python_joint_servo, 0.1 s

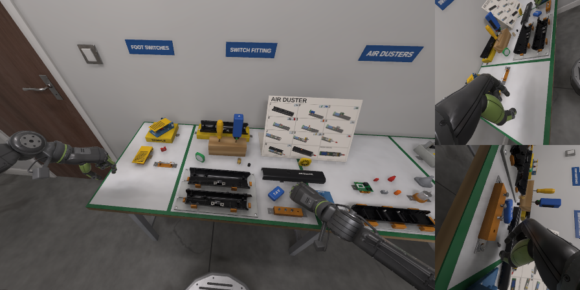R joints 1 61 -35 112 2 -27 -5, 459 -309 26, 64 -38 -67, 51 86 0, 9, tips 15 30 124, 15 64 126, 7 44 74, -10 40 65, -22 39 59. L joints 32 84 -43 91 116 -56 -57, 421 442 141, 0 0 -100, -65 76 0, 18, tips 15 -24 124, 15 -70 125, 6 -43 74, -10 -40 66, -22 -39 60. Torso joints 465. Base. Camera 103 7 637, 71 5 -70, 7 -100 0
right.servo_j([0.022, 1.057, -0.614, 1.961, 0.038, -0.478, -0.096])
right.gripper.move(0.009)
right.move_thumb(0.015, 0.030, 0.124)
right.move_index(0.015, 0.064, 0.126)
right.move_middle(0.007, 0.044, 0.074)
right.move_ring(-0.010, 0.040, 0.065)
right.move_little(-0.022, 0.039, 0.059)
left.servo_j([0.562, 1.472, -0.750, 1.582, 2.021, -0.974, -0.999])
left.gripper.move(0.018)
left.move_thumb(0.015, -0.024, 0.124)
left.move_index(0.015, -0.070, 0.125)
left.move_middle(0.006, -0.043, 0.074)
left.move_ring(-0.010, -0.040, 0.066)
left.move_little(-0.022, -0.039, 0.060)
torso.move(0.465)
base.move(0.000, 0.000, 0.000)

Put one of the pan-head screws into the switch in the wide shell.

right.servo_j([0.149, 1.133, -0.710, 1.975, 0.256, -0.494, -0.132])
right.gripper.move(0.010)
right.move_thumb(0.015, 0.029, 0.124)
right.move_ring(-0.010, 0.040, 0.066)
right.move_little(-0.021, 0.039, 0.059)
left.move_thumb(0.015, -0.023, 0.124)
